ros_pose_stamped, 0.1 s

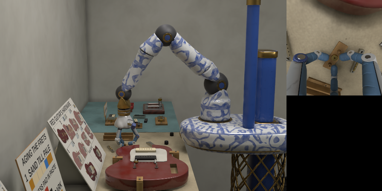R 489 41 17, -1 -1 -100, 100 1 -1, 30, tips 0 -23 132, 20 12 133, -20 11 133. Base. Camera 388 1869 600, 1 -98 -19, -100 -1 -1
pose: {position: {x: 0.4886, y: 0.0409, z: 0.0168}, orientation: {x: 0.702, y: 0.712, z: -0.006, w: 0.001}}
gripper: {position: 0.0299}
thumb: {thumb_x: 0.0000, thumb_y: -0.0228, thumb_z: 0.1323}
index: {index_x: 0.0199, index_y: 0.0115, index_z: 0.1328}
middle: {middle_x: -0.0201, middle_y: 0.0114, middle_z: 0.1325}
base: {forward: 0.0000, left: 0.0000, turn_left: 0.000}

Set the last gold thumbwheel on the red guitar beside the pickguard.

pose: {position: {x: 0.4894, y: 0.0414, z: 0.0078}, orientation: {x: 0.702, y: 0.712, z: -0.004, w: 0.000}}
thumb: {thumb_x: 0.0000, thumb_y: -0.0229, thumb_z: 0.1323}
index: {index_x: 0.0197, index_y: 0.0110, index_z: 0.1324}
middle: {middle_x: -0.0200, middle_y: 0.0114, middle_z: 0.1326}
base: {forward: 0.0000, left: 0.0001, turn_left: 0.000}
